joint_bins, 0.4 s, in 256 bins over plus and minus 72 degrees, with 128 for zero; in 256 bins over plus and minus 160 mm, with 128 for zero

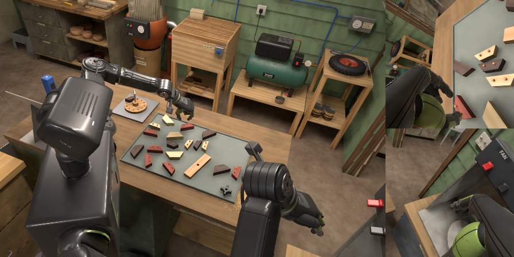R joints 114 46 -75 100 -98 98 -127, 490 -198 430, 0 0 -100, 100 0 0, 96, tips 15 -12 123, 21 106 124, 4 106 125, -13 107 122, -28 104 102. L joints 50 101 -67 107 73 -39 10, 395 543 125, -2 23 -97, -100 8 3, 15, tips 15 -25 125, 16 -68 126, 6 -43 74, -10 -40 66, -21 -39 60. Torso joints 472. Base. Camera 185 -458 991, 18 72 -67, 98 -19 7

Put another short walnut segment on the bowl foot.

128 128 128 128 128 128 128 255 128 128 128 128 128 128 128 128 128 128 128 128 128 128 128 124 109 129 126 132 136 84 41 128 128 128 128 128 128 128 128 128 128 128 128 128 128 128 128 128 128 128
